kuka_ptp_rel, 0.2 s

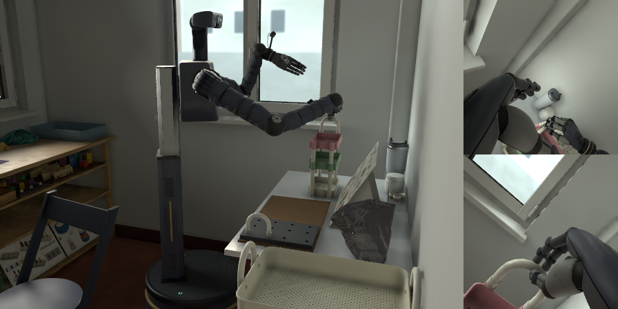R joints 56 25 -38 68 100 -59 -57, 671 -62 346, 22 51 -83, 26 79 56, 8, tips 19 40 123, 23 65 124, 4 62 123, -10 40 66, -21 39 60. L joints 63 39 -25 125 54 -87 121, 539 116 584, 38 -86 -33, -85 -47 25, 96, tips 15 12 123, 21 -106 124, 4 -106 125, -13 -107 122, -28 -104 102. Torso joints 765. Base. Camera -30 -2039 690, 11 96 -25, 99 -11 0

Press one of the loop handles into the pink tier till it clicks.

R: PTP_REL {A1 0.13, A2 -0.02, A3 -0.03, A4 0.16, A5 -0.12, A6 0.01, A7 0.30}
R: GRIP(12.1)
R: SET_thumb({thumb_x 0.0, thumb_y -9.4, thumb_z 2.4})
R: SET_index({index_x 0.2, index_y 7.3, index_z 1.3})
R: SET_middle({middle_x -0.3, middle_y 6.2, middle_z 1.4})
L: PTP_REL {A1 -0.01, A2 0.03, A3 0.03, A4 0.06, A5 0.02, A6 -0.02, A7 0.03}
